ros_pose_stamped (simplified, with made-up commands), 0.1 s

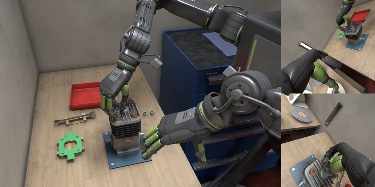R 500 -167 204, -3 -1 -100, 95 32 -3, 17, tips 16 31 124, 24 62 126, 6 63 126, -10 40 66, -21 39 60. L 453 112 277, 0 0 -100, -78 62 0, 96, tips 15 12 123, 21 -106 124, 4 -106 125, -13 -107 122, -28 -104 102. Base. Camera 667 438 706, -31 -76 -57, -93 38 0
right_pose: {position: {x: 0.5000, y: -0.1669, z: 0.2044}, orientation: {x: -0.584, y: -0.812, z: 0.013, w: 0.008}}
right_gripper: {position: 0.0165}
right_thumb: {thumb_x: 0.0156, thumb_y: 0.0311, thumb_z: 0.1241}
right_index: {index_x: 0.0237, index_y: 0.0622, index_z: 0.1256}
right_middle: {middle_x: 0.0064, middle_y: 0.0630, middle_z: 0.1256}
right_ring: {ring_x: -0.0102, ring_y: 0.0402, ring_z: 0.0662}
right_little: {little_x: -0.0214, little_y: 0.0392, little_z: 0.0598}
left_pose: {position: {x: 0.4527, y: 0.1119, z: 0.2767}, orientation: {x: 0.433, y: -0.901, z: 0.000, w: 0.001}}
left_gripper: {position: 0.0960}
left_thumb: {thumb_x: 0.0151, thumb_y: 0.0120, thumb_z: 0.1231}
left_index: {index_x: 0.0211, index_y: -0.1057, index_z: 0.1242}
left_middle: {middle_x: 0.0040, middle_y: -0.1062, middle_z: 0.1253}
left_ring: {ring_x: -0.0125, ring_y: -0.1069, ring_z: 0.1215}
left_little: {little_x: -0.0281, little_y: -0.1044, little_z: 0.1022}
base: {forward: 0.0000, left: 0.0000, turn_left: 0.000}

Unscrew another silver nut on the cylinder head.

right_pose: {position: {x: 0.5019, y: -0.1673, z: 0.2042}, orientation: {x: -0.734, y: -0.679, z: -0.006, w: -0.007}}
right_gripper: {position: 0.0163}
right_thumb: {thumb_x: 0.0163, thumb_y: 0.0314, thumb_z: 0.1240}
right_middle: {middle_x: 0.0063, middle_y: 0.0630, middle_z: 0.1256}
right_ring: {ring_x: -0.0103, ring_y: 0.0403, ring_z: 0.0654}
right_little: {little_x: -0.0212, little_y: 0.0393, little_z: 0.0599}
left_pose: {position: {x: 0.4528, y: 0.1116, z: 0.2762}, orientation: {x: 0.433, y: -0.901, z: -0.001, w: 0.001}}
base: {forward: 0.0000, left: 0.0001, turn_left: 0.000}
